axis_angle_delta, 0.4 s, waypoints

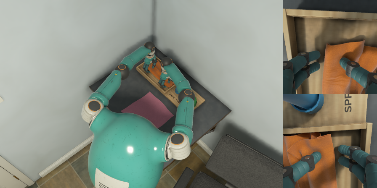R 611 20 36, 6 -3 -100, -89 45 -7, 30, tips 0 -24 145, 12 23 146, -12 23 146. L 688 174 35, 4 -2 -100, 90 -43 5, 34, tips 0 26 146, 12 -25 147, -12 -25 147. Base. Camera -445 -296 1550, 50 24 -83, 41 -91 -2

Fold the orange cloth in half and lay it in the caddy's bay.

right position: 0.0 0.0 -0.5; gripper: 3.0; thumb: 0.0 0.0 0.0; index: 0.0 0.0 0.0; middle: 0.0 0.0 0.0
left position: 0.0 0.0 -0.4; rotation: 0.83 0.56 0.00 0.5; gripper: 3.4; thumb: 0.0 0.0 0.0; index: 0.0 0.0 0.0; middle: 0.0 0.0 0.0
base: 0.0 0.0 0.0
